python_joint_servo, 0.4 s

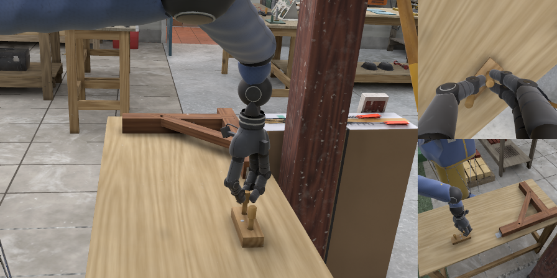R joints 110 52 -127 107 -67 6 125, 719 -393 84, 0 0 -100, 95 30 0, 5, tips 0 -14 176, 15 13 178, -15 15 178. Torso joints 694. Base. Camera 134 -1279 644, 44 82 -37, 89 -45 6
arm.servo_j([1.928, 0.905, -2.212, 1.867, -1.174, 0.103, 2.175])
arm.gripper.move(0.005)
arm.move_thumb(0.000, -0.014, 0.176)
arm.move_index(0.015, 0.013, 0.178)
arm.move_middle(-0.015, 0.015, 0.178)
torso.move(0.694)
base.move(0.000, 0.000, 0.000)

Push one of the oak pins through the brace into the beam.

arm.servo_j([1.946, 0.909, -2.201, 1.874, -1.195, 0.116, 2.176])
arm.gripper.move(0.000)
arm.move_thumb(0.000, -0.002, 0.171)
arm.move_index(0.015, 0.004, 0.174)
arm.move_middle(-0.015, 0.004, 0.174)
